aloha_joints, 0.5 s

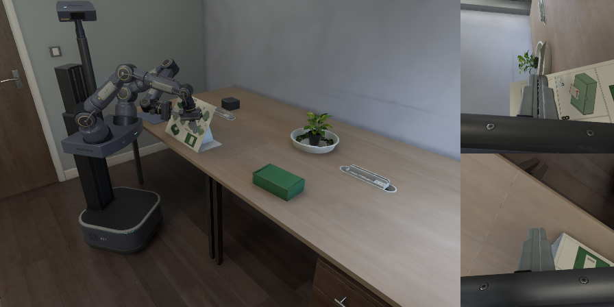R joints -31 58 -35 57 13 66 -85, 638 -70 198, 14 7 -99, -99 0 -14, 0. L joints 8 56 47 131 27 -95 35, 508 55 235, 98 3 -18, -18 -1 -98, 0. Torso joints 483. Base. Camera 1217 -1476 848, -23 86 -46, 97 26 0
[0.144, 0.979, 0.812, 2.279, 0.473, -1.661, 0.614, 0.00, -0.548, 1.013, -0.616, 0.992, 0.232, 1.150, -1.477, 0.00, 0.483, 0.000, 0.000, 0.000]

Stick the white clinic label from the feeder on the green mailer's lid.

[-0.009, 1.333, 0.625, 1.954, 0.286, -1.660, 0.656, 0.00, -0.549, 1.013, -0.616, 0.994, 0.232, 1.149, -1.477, 0.00, 0.483, 0.000, 0.000, 0.000]
